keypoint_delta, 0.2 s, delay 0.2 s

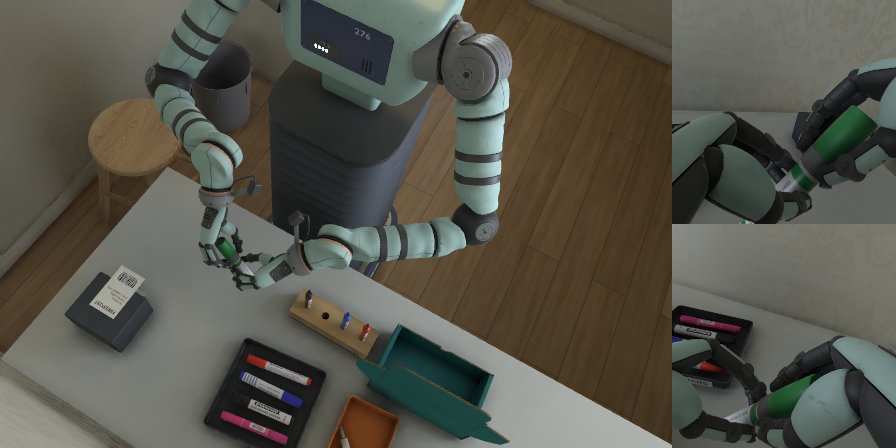R -116 1012 440, 44 86 -25, -62 9 -78, 23, tips 13 21 104, 19 58 105, 4 57 105. L -100 1038 430, -74 54 41, 48 0 88, 16, tips 12 -24 104, 17 -52 106, 2 -54 105. Base. Camera 1181, 8 89 45, 100 -9 0

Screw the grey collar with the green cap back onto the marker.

R500500501470520520529479480t500492500i500505500m500506500 L499500501493500486508500513t503482495i499516494m500503499 B500500500
